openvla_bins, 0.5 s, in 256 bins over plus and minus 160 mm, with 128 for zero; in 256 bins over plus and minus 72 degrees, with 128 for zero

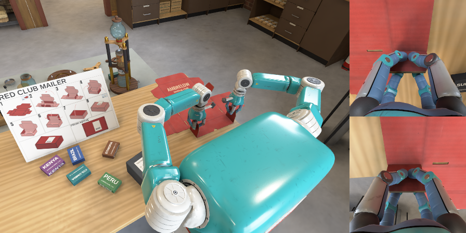R 306 -27 1195, -11 70 70, 27 -66 70, 6, tips 0 -9 124, 9 0 124, 0 11 124, -10 0 124. L 101 46 1103, -5 68 73, 96 24 -16, 7, tips 0 10 124, 10 0 125, 0 -10 125, -9 0 124. Base. Camera 861, 8 -70 -71

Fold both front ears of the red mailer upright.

128 128 129 128 128 128 0 128 140 121 114 128 117 128 112 116 143 128 117 128 128 128 128 128 128 0 128 115 120 109 128 115 128 147 115 143 128 116 128 128 128
